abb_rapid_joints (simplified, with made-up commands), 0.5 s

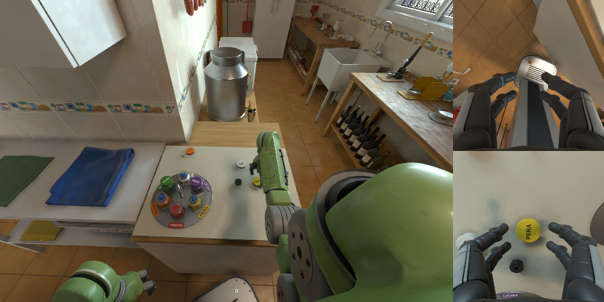R joints 28 -19 80 38 138 122 -64, 451 -392 53, 0 0 -100, -100 10 0, 65, tips 18 -40 147, 18 41 147, -18 40 146, -18 -40 147. L joints -3 -64 58 120 117 151 -128, 243 188 98, 0 0 -100, 36 -93 0, 40, tips 18 28 147, 18 -28 146, -18 -28 146, -18 28 147. Torso joints 787. Base. Camera 102 -36 763, 61 -30 -74, -45 -89 0
T_ROB_R: MoveAbsJ [27.8,-18.7,79.9,37.5,138.1,122.1,-64.1], v10, fine, tool0;
T_ROB_R: g_MoveTo 65.3;
T_ROB_R: Set_thumb [18.4,-40.4,146.9];
T_ROB_R: Set_index [18.4,40.9,146.9];
T_ROB_R: Set_middle [-18.4,39.9,146.5];
T_ROB_R: Set_ring [-18.4,-40.0,146.7];
T_ROB_L: MoveAbsJ [-3.4,-63.8,58.0,119.9,117.3,150.9,-128.2], v10, fine, tool0;
T_ROB_L: g_MoveTo 40.2;
T_ROB_L: Set_thumb [18.4,28.2,146.9];
T_ROB_L: Set_index [18.4,-28.0,146.5];
T_ROB_L: Set_middle [-18.4,-28.0,146.5];
T_ROB_L: Set_ring [-18.4,27.9,146.6];
Set_torso [787.1];
Set_base [0.0,0.0,0.0];

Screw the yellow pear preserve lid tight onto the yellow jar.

T_ROB_R: MoveAbsJ [27.4,-17.5,75.4,38.0,140.1,117.8,-61.4], v60, fine, tool0;
T_ROB_R: g_MoveTo 47.2;
T_ROB_R: Set_thumb [18.4,-30.6,147.0];
T_ROB_R: Set_index [18.4,31.6,146.9];
T_ROB_R: Set_middle [-18.4,30.6,146.5];
T_ROB_R: Set_ring [-18.4,-30.8,146.8];
T_ROB_L: g_MoveTo 39.7;
T_ROB_L: Set_index [18.4,-27.6,146.7];
T_ROB_L: Set_middle [-18.4,-27.6,146.7];
T_ROB_L: Set_ring [-18.4,28.2,146.7];
Set_base [0.0,-0.2,0.0];
